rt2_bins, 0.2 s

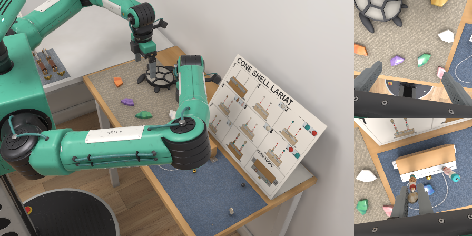R 581 -132 130, 1 -1 -100, 2 -100 1, 17. L 516 111 197, 1 0 -100, 10 -100 0, 110. Base. Camera 147 -953 1025, 31 65 -70, 91 -42 1

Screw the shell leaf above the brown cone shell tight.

0 128 128 128 128 128 128 131 128 128 128 128 128 128 0 128 128 128
